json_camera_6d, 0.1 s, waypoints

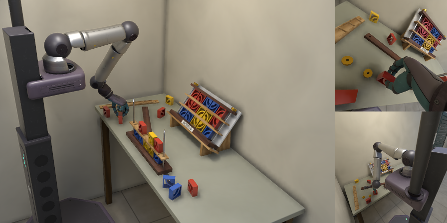R -271 14 1951, 0 89 45, 99 -5 10, 18, tips 16 31 124, 23 64 125, 6 64 125, -10 40 59, -21 41 54. Base. Camera 960, 4 -89 -45
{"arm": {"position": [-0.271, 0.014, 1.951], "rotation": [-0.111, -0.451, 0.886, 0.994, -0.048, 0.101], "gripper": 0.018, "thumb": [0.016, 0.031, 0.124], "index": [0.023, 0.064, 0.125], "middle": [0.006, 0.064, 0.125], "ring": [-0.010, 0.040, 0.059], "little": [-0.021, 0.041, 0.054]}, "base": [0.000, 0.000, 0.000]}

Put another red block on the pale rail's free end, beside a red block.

{"arm": {"position": [-0.256, -0.013, 1.928], "rotation": [-0.119, -0.449, 0.885, 0.993, -0.056, 0.105], "gripper": 0.004, "thumb": [0.016, 0.040, 0.122], "index": [0.022, 0.059, 0.123], "middle": [0.006, 0.060, 0.124], "ring": [-0.010, 0.041, 0.057], "little": [-0.021, 0.042, 0.052]}, "base": [0.000, -0.001, 0.001]}
